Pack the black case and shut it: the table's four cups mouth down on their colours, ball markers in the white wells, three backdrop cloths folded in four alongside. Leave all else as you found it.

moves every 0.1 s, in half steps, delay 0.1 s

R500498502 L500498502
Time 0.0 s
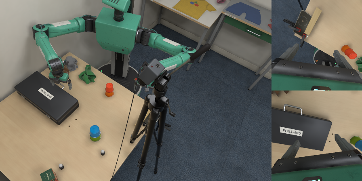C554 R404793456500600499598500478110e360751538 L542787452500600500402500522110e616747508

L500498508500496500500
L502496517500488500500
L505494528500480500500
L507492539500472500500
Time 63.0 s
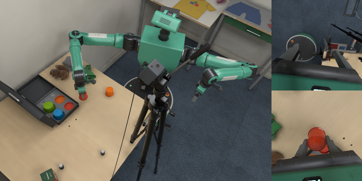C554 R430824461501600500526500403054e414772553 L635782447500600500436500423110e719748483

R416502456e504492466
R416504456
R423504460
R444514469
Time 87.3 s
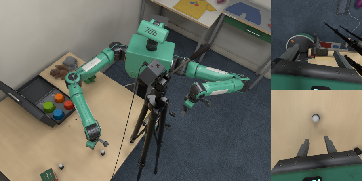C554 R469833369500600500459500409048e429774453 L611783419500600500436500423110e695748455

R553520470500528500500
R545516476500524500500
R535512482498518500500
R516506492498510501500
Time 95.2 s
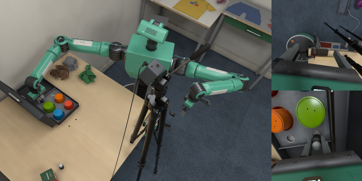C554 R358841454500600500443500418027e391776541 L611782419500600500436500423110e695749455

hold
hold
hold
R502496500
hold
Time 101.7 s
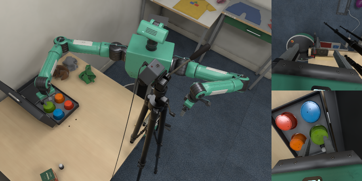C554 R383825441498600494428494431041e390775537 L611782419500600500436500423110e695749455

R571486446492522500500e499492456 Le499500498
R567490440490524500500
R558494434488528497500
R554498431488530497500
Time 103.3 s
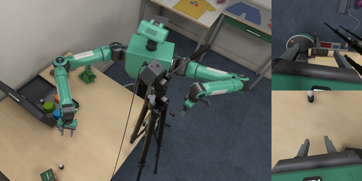C554 R421826378488594467401491510047e401776486 L611782419500600500436500423110e695749455

R496518410484522496500
R494518410484522496500
R492518409484522496500e548514432
R493518412486520497500e552512433
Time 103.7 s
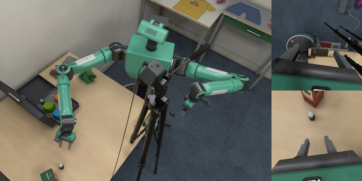C554 R420831359486591460404497527047e410780472 L611782419500600500436500423110e695748455

R493516428488516497500e548514442
R495512445490512498500e537512460
R495502472492508500500e520502476
Re509508490
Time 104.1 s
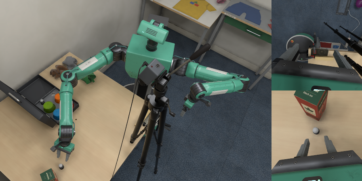C554 R419834347484588456407500536047e417781464 L611783419500600500436500423110e695750455

hold
R499500504
R500502500
R499506498
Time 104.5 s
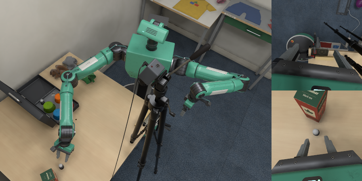C554 R419834347483588456407500536047e417782464 L611783419500600500436500423110e695749455

R500514494
R496522491
R495530486502500500497
R496532484
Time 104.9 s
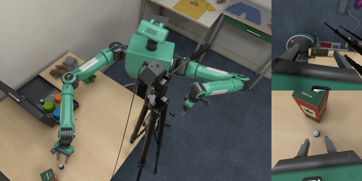C554 R418838344483588456407500536044e420784462 L611783419500600500436500423110e695749455

R498532485
R495532486
R495532486
R495526488500498500500
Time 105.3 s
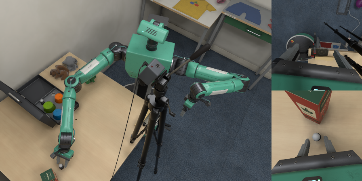C554 R417846341483588457407500536044e424787458 L611783419500600500436500423110e695749455

R498520491500498500497
hold
hold
hold
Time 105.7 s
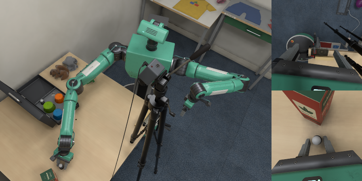C554 R417849339483589457406500535041e426789456 L611783419500600500436500423110e695749455

R500498502
hold
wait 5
R499498504
hold
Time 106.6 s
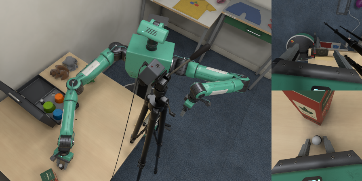C554 R417849339483589457406500535041e426789456 L611783419500600500436500423110e695749455

hold
hold
R500498502500500500496
hold
hold
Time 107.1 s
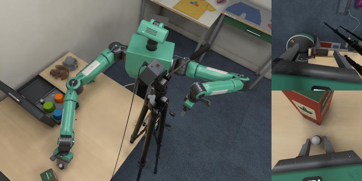C554 R417849339483589457406500535037e426789456 L611783419500600500436500423110e695749455

R501496502498500500496
hold
R500498502500500500496
hold
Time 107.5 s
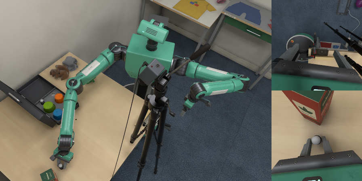C554 R417849339484588456406500535029e426789457 L611783419500600500436500423110e695749455

R500498502500500500496
hold
R500498502500500500496
hold
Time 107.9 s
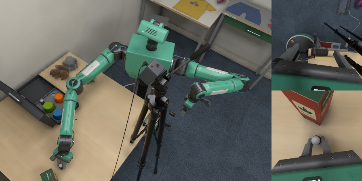C554 R417849339484588456406500535027e426789456 L611783419500600500436500423110e695749455

hold
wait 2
R502486507
R504474509
R503460513
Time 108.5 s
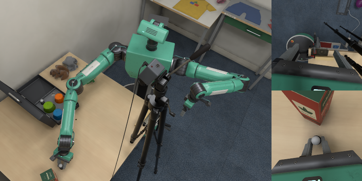C554 R417847340483588456406500535027e425788457 L611783419500600500436500423110e695749455

R506454518
R508452527498498500500
R513456538498492500500
R517468562500482500500
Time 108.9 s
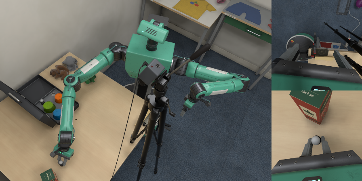C554 R419838344484588455406500534027e419784463 L611783419500600500436500423110e695749455

R523474582500474500500
R524478595500470498500
R526478595500468498500e442486582
R528478596502468499500
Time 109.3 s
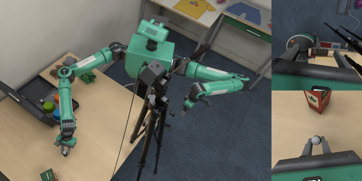C554 R423833361492588453401500516027e405781480 L611782419500600500436500423110e695749455

R528480596502468499500
R528478596502468499500
R527480598500468498500
R529478598500468500500
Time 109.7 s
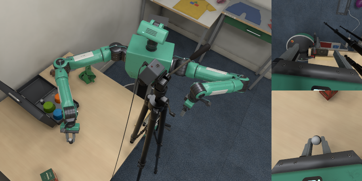C554 R429829380502588453400500494027e397780497 L611782419500600500436500423110e695749455

R527480598500468500500
R521480596502468499500
R509484595502468499500
R490488590500470498500e485490583
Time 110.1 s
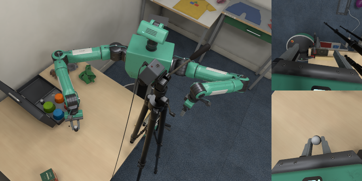C554 R434825400513588455404499472027e392779514 L611782419500600500436500423110e695749455

R469492589500470498500e488488590
R458494586500472498500
R451496587500472500500
R449496586500472500500
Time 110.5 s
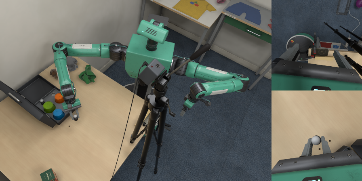C554 R427824418522588458412500453027e390777534 L611783419500600500436500423110e695749455

R449496586500472500500
R449496586502474499500
R448496586502474500500
R447496581500474500500
